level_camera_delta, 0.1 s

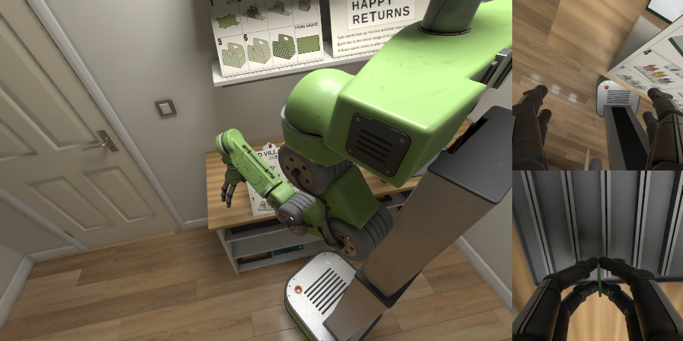R 558 848 1008, 0 100 1, 15 1 -99, 0, tips 18 -5 147, 18 8 147, -18 4 146, -18 -6 146. L -128 713 562, 0 100 0, 80 0 61, 126, tips 18 74 147, 18 -74 147, -18 -74 147, -18 74 147. Base. Camera 932, -7 73 68, 100 10 0

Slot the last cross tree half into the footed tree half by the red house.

R455492514500511500501t500514492i500478489m500481490r500517491 L500500500 B500500500
